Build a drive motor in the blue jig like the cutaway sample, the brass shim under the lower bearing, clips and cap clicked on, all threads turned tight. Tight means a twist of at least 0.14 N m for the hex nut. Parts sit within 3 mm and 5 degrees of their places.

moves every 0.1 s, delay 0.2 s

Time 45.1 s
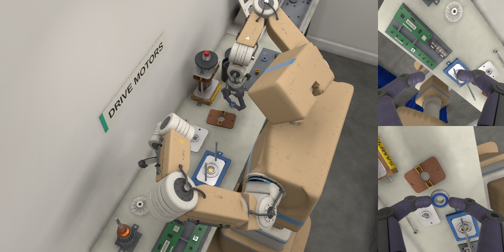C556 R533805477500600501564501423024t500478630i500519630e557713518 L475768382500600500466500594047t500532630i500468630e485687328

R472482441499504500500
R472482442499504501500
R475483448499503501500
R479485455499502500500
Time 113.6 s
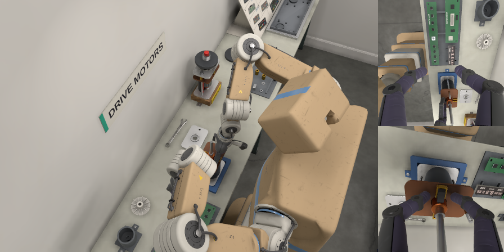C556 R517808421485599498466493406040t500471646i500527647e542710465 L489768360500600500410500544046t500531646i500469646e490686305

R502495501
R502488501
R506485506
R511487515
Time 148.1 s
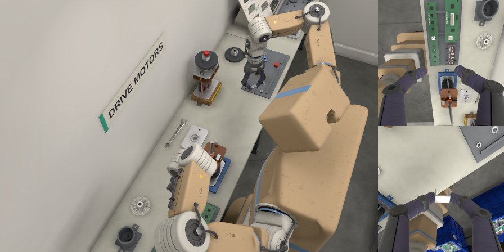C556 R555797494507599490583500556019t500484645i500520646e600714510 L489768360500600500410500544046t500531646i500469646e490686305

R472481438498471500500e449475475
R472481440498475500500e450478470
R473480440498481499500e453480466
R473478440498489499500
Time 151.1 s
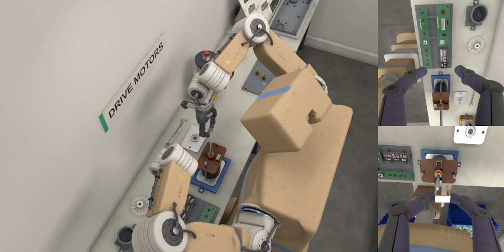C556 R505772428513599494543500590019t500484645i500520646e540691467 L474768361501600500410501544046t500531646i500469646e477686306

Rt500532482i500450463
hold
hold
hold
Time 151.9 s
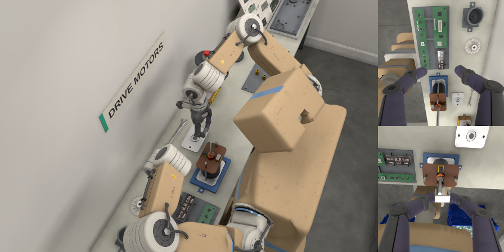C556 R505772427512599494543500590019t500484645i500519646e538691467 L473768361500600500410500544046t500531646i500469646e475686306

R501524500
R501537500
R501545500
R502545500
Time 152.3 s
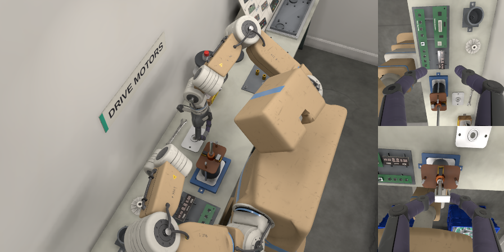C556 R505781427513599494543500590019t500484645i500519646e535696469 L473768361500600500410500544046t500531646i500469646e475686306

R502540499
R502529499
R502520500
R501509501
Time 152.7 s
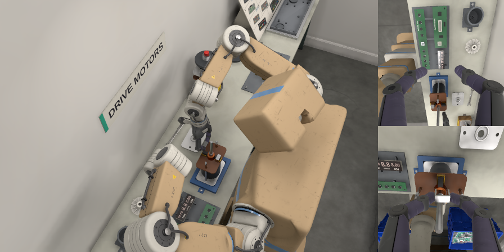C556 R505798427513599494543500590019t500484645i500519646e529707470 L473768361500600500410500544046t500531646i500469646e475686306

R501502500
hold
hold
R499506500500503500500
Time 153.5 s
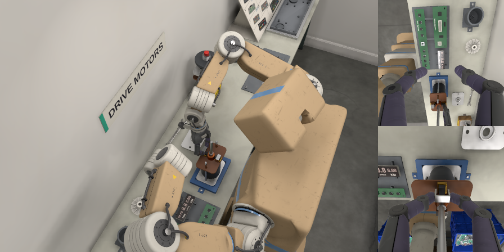C556 R504805427513599493547500588019t500484645i500519646e527712470 L473768361500600500410500544046t500531646i500469646e475686306

R502508500
R501509500
R501510501
R501511501500500501500
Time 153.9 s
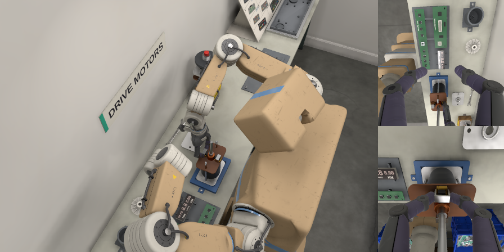C556 R504809427513599493548500588019t500484645i500519645e526715470 L473768361500600500410500544046t500531646i500469646e475686306

R501513501t500534479i500452467
R501513501
hold
hold
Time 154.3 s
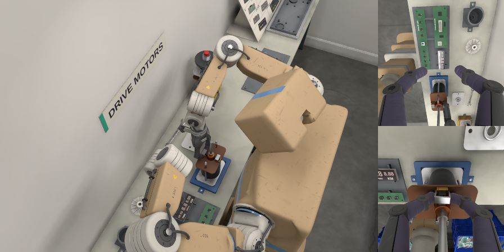C556 R504810426512599493548500588018t500485644i500520644e526715470 L474768360500600500410500544046t500531646i500469646e475686306

hold
R502507502
R502502502
R502498502
R502495502
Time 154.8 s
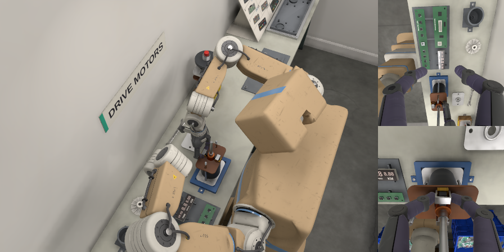C556 R504809426512599493548500588018t500485644i500520644e526715470 L473768360500600500410500544046t500531646i500469646e475686306

R501495502
R501495501
hold
hold
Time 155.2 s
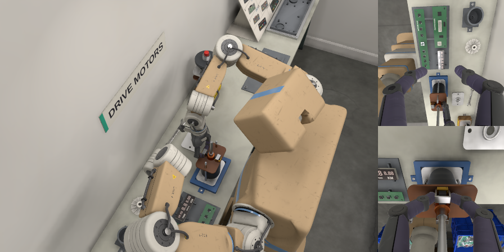C556 R504809427512599493548500588019t500485644i500520645e526715470 L473768361500600500410500544046t500531646i500469646e475686306

hold
Rt500528485i500456474
Rt500519492i500465485
Rt500497505i500490502
Rt500463507i500529507
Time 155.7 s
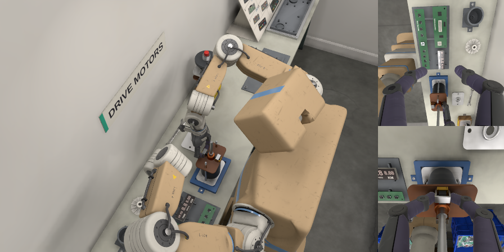C556 R504808427512599493548500588019t500484645i500520645e526714470 L473768361500600500410500544046t500531646i500469646e475686306

Rt500449503i500553501
Rt500451497i500546499
Ri500534494
Rt500487495
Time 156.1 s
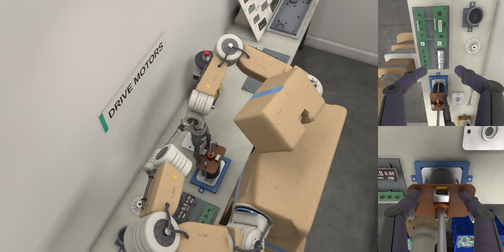C556 R504808427512599493548500588105t500438651i500559651e526714470 L473768361500600500410500544046t500531646i500469646e475686306

hold
Rt500497499
Rt500498500
R501497500t500506501i500495500
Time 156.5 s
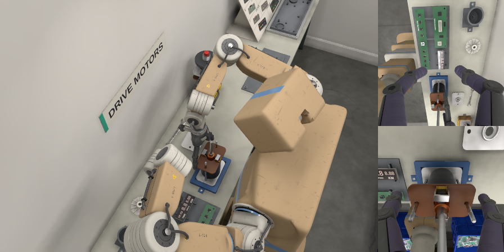C556 R504808427512599493548500588126t500425646i500573647e526714470 L473768361500600500410500544046t500531646i500469646e475686306

R501488500t500513500i500489499
R502478501i500489500
R504479504t500510499i500490499
R505486508500501500500t500507500i500489500
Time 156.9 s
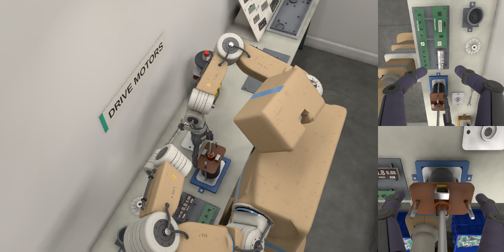C556 R504802427511599493548500588109t500437646i500563647e527711470 L473768360500600500410500544046t500531646i500469646e475686306

R510493519500503500500t500506500i500489500
R516497531500504500500t500505500i500488500e518495528
R524500545500506501500t500506500i500489499
R530502553501509501500t500507500i500489495
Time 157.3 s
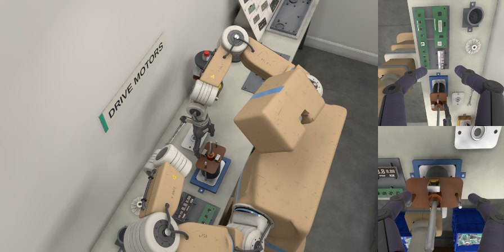C556 R508800437511599493551501586089t500444646i500550647e533708478 L473768360500600500410500544046t500531646i500469646e475686306

R533504558501511501500t500508500i500488489
R534506558501512501500t500508500i500487485
R535508558502513501500t500508496i500489488e550508539
R535509557502514501500t500508493i500489493e553509533
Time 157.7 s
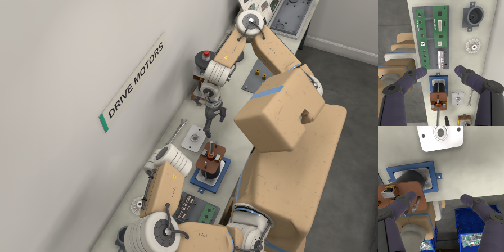C556 R520802458508599492563501578067t500452646i500536637e551710498 L474768361500600500410500544046t500531646i500469646e475686306

R536510557502515501500t500508491i500491498
R535511556503515501500t500512488i500495500
R535513556503516501500t500511490i500496500
R536514557503516501500t500509493
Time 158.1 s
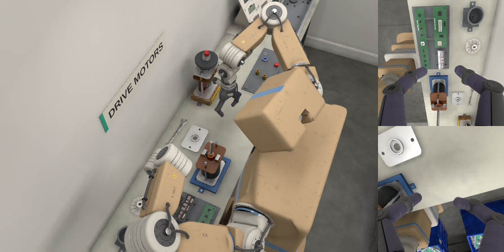C556 R535807481504600493578501563044t500464637i500525631e575716510 L474768361500600500410500544046t500531646i500469646e475686306

R537515556503516501500t500506497
R537515555504515501500t500505499
R537516556504515501500t500501501e543522498
R535516554504514501500t500503500e533520495
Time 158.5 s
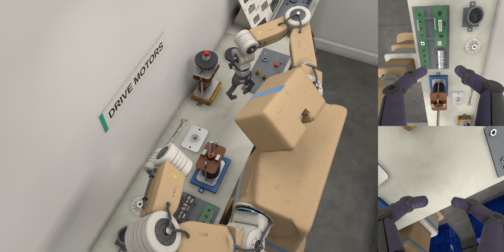C556 R550814505501600495590501543032t500474630i500523631e599727514 L474768361500600500410500544046t500531646i500469646e475686306

R536518554503512500500e527520496
R537519554503511500500
R537521554503510500500
R535521552503508500500
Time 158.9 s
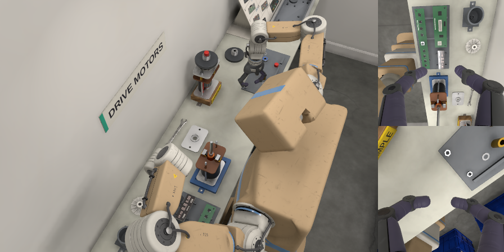C556 R565822527500600497596501527030t500477630i500523631e612736511 L474768361500600500410500544046t500531646i500469646e475686306

R533521548503505500500
R529519542
R521515531e487505504 Le499500502
R513510521
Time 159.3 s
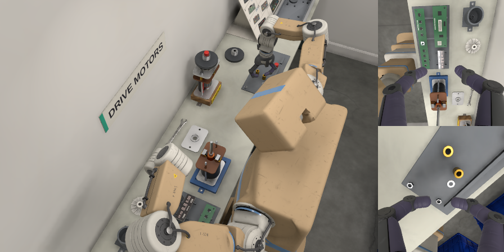C556 R580832547499600498598501519030t500477630i500523631e612737512 L474768361500600500410500544046t500531646i500469646e475686306

R507506511
hold
R500498500
R500497499501500500500
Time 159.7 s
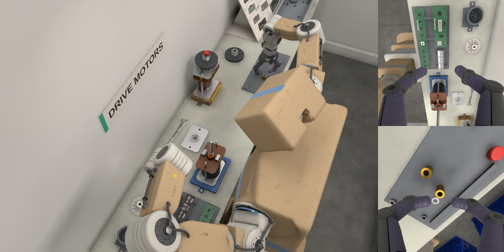C556 R583835553499600499598501519030t500477630i500523631e609739512 L474768361500600500410500544046t500531646i500469646e475686306

R500498499
R500500499
R499507498
R499514497
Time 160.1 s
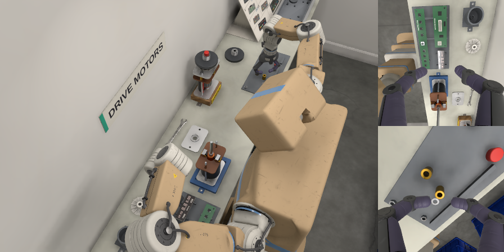C556 R583836553499600500598501519030t500477630i500523631e609739512 L474768361500600500410500544046t500531646i500469646e475686306

R499515497
R500512498
R501507499
hold
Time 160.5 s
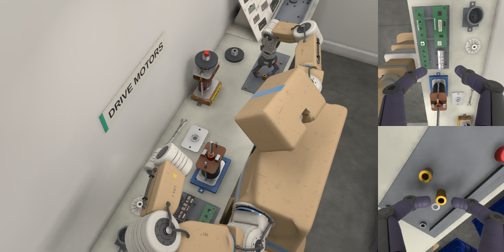C556 R583842552500600500598500519030t500477630i500523631e606741513 L474768361500600500410500544046t500531646i500469646e475686306

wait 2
R500498498
Rt500504500i500495500
hold
Ri500495500
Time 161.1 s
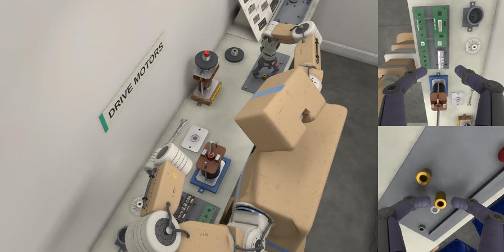C556 R583843552499600500598501519028t500477630i500522631e606741513 L474768361500600500410500544046t500531646i500469646e475686306

Rt500503500i500495500
Ri500495500
Rt500503500i500495500
Rt500503500i500495500
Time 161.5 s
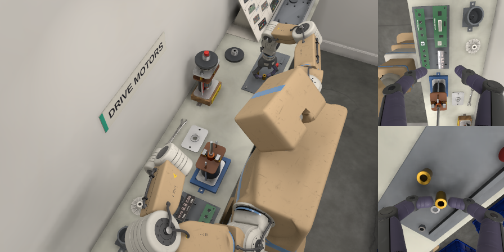C556 R583843552499600500598501519019t500481630i500517631e606741513 L474768361500600500410500544046t500531646i500469646e475686306

Rt500499500i500499500
Rt500501499i500496498
R500498499t500503498i500493496
Rt500505497i500492495
Ri500493496
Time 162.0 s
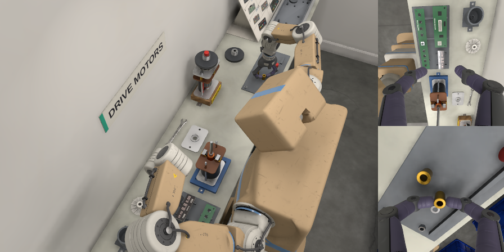C556 R583843552499600500598501519015t500482630i500513631e606741513 L474768361500600500410500544046t500531646i500469646e475686306

Rt500506497i500492496
Rt500506498
R500497498
R499491498t500505498
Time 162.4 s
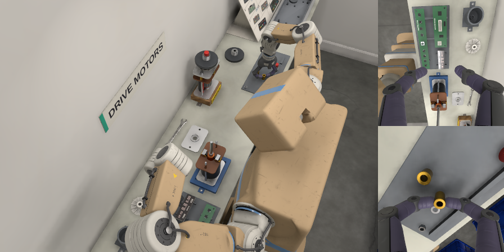C556 R583843553499600500598501519013t500483629i500513630e606741513 L474768361500600500410500544046t500531646i500469646e475686306

R497485496
R491482488
R482481478
R473476467
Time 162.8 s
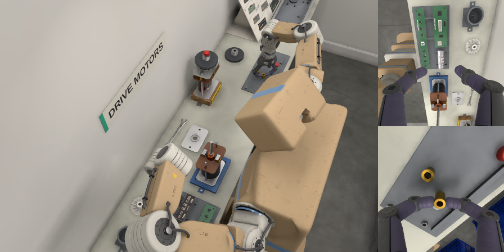C556 R580837550499600500598501519013t500483630i500513630e608740512 L474768361500600500410500544046t500531646i500469646e475686306

R468471460
R466467454
R466466452
R468466452
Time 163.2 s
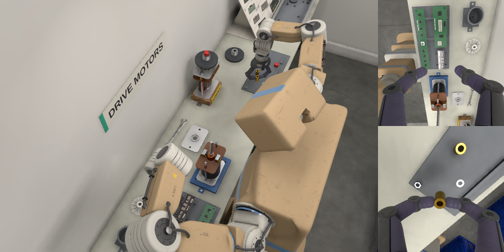C556 R568828536499600501598500519013t500483630i500513630e612738511 L474768361500600500410500544046t500531646i500469646e475686306

R469466452e480487505 Le500499502
R471466451e474478505 Le500499501
R470464449499502499500e468469504
R472464448499504499500e465468502
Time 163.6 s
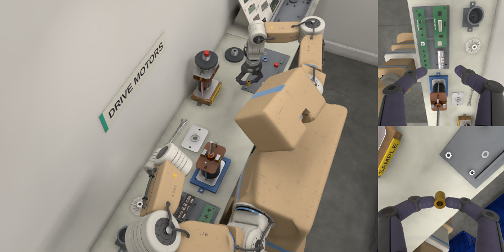C556 R555814516499600501598501519013t500483630i500513630e606732513 L474768361500600500410500544046t500531646i500469646e475686306

R473465447498505499500e463462498
R474465446498505500500e460455491
R475465446498505500500e458455485
R475466445498505499500
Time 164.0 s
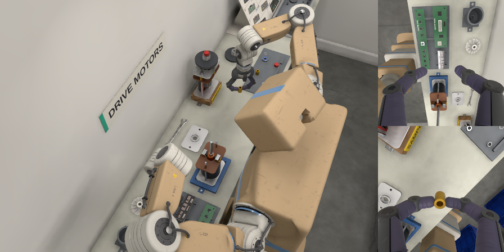C556 R541798493499600502599501512013t500483630i500513630e591716512 L474768361500600500410500544046t500531646i500469646e475686306

R474467443498504499500
R475469442
R475470440e458468468
R475472439e459470463
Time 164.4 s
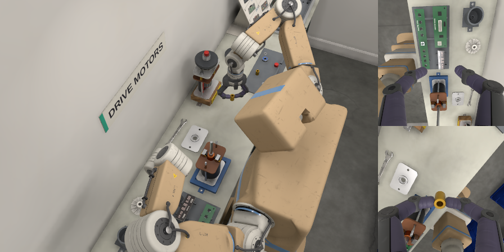C556 R531785470500600501600500508013t500483630i500513630e573701503 L474768361500600500410500544046t500531646i500469646e475686306

R475475439e461476460
R475478437e461481457
R475482437e463485455
R475488436
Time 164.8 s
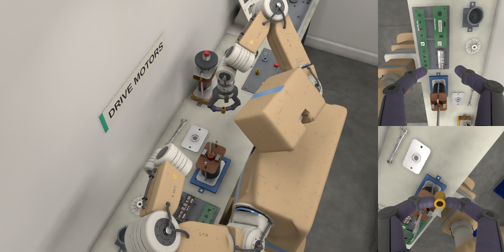C556 R520775446500600501600500508013t500483630i500513630e557690487 L474768361500600500410500544046t500531646i500469646e475686306

R475495436
R477508441
R480520448 L501499500
R486531462
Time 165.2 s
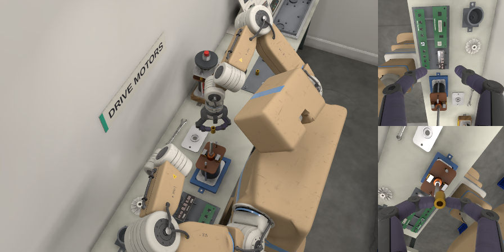C556 R510775423501600501600499508013t500483630i500513630e541688466 L473768360500600500410500544046t500531646i500469646e475686306

R491538476
R496534489
R499526496
R501513500
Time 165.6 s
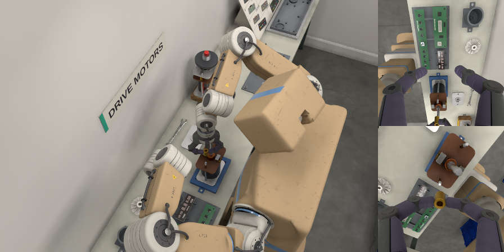C556 R505789412501600500600499508013t500483630i500513630e530697455 L473768360500600500410500544046t500531646i500469646e475686306

R502505500
hold
hold
R502507502
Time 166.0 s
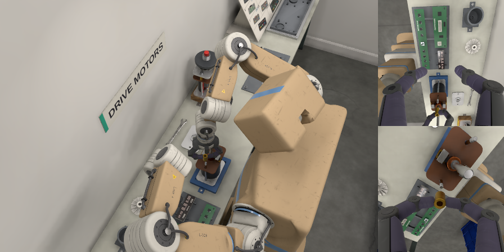C556 R505793411500600500600500508013t500483630i500513630e528699455 L473768360500600500410500544046t500531646i500469646e475686306

R503515503500501501500
R503517503
R502513501
R501510500
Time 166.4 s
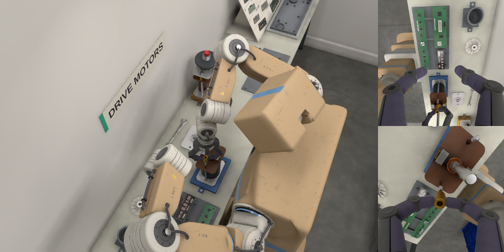C556 R506799412500600500600500507013t500483630i500513630e527702456 L473768361500600500410500544046t500531646i500469646e475686306

R501511501
R502517501
R502523501
R502521500
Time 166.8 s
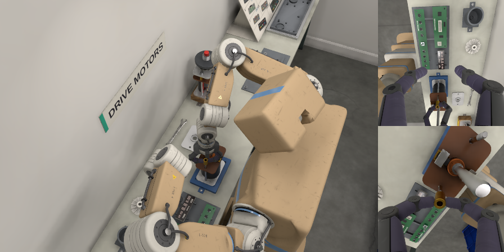C556 R506804412500600500600500507013t500483630i500513630e525706455 L473768360500600500410500544046t500531646i500469646e475686306

R501515500
R501507500
hold
hold
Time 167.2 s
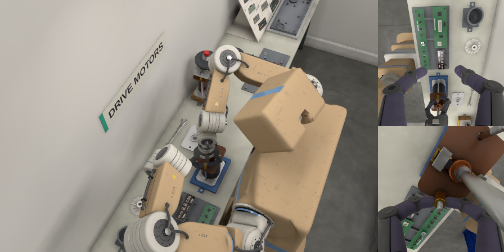C556 R506811412500600500600500507013t500483630i500513630e522711455 L473768361500600500410500544046t500531646i500469646e475686306

hold
hold
hold
R501498501
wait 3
Rt500503499i500496499
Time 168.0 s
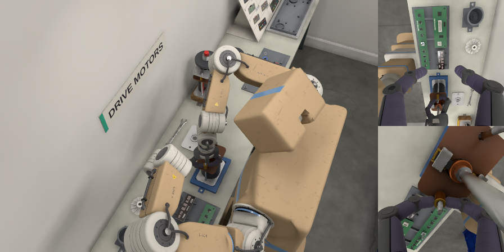C556 R505811412499600500600501507013t500483630i500513630e522711455 L473768360500600500410500544046t500531646i500469646e475686306

Rt500499500i500499500
Rt500498500i500502500
Rt500496499i500504499
Rt500493501i500509499
Rt500494500i500509499
Rt500498500i500506500
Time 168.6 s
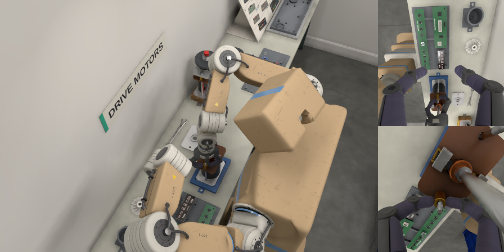C556 R505811412499600500600501507019t500480630i500516630e522711455 L473768361500600500410500544046t500531646i500469646e475686306

hold
Rt500501500
hold
R501495501
R502488501
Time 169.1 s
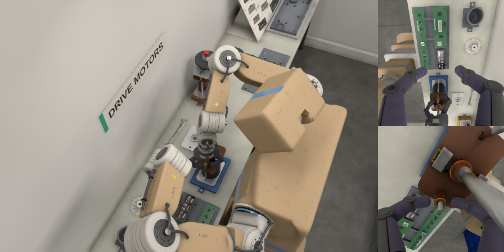C556 R505811412499600500600501507029t500477630i500523630e522711455 L473768361500600500410500544046t500531646i500469646e475686306

R504483507
R508482516
R513483530
R518484542
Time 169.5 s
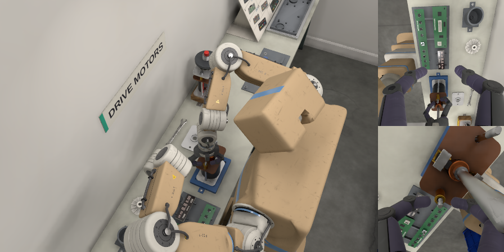C556 R507805415499600500600501507030t500477630i500523630e525707458 L473768360500600500410500544046t500531646i500469646e475686306

R522486551
R526490556e533490549
R528494560e539493550
R529498559
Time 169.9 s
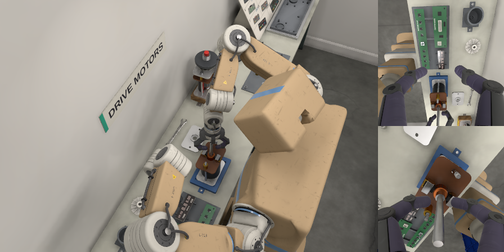C556 R514800432499600500600501507030t500477630i500523630e536702478 L473768361500600500410500544046t500531646i500469646e475686306

R529501560
R528504559
R529507558501500499500
R529509558e553516533
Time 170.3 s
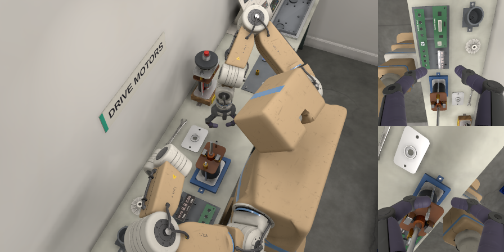C556 R525800457499600499600501507030t500477630i500523630e556704498 L473768361500600500410500544046t500531646i500469646e475686306

R529511558e554518526
R528512558
R528514558
R528514557
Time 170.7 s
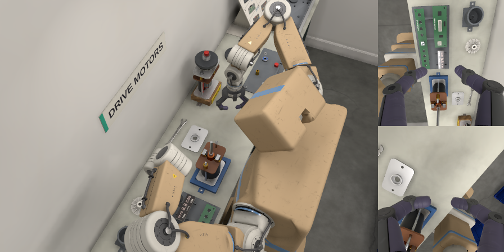C556 R539806484499600499600501507030t500477630i500523630e580713510 L474768361500600500410500544046t500531646i500469646e475686306

R528515558
R528516557
R527517556
R527518557502501500500e522524499
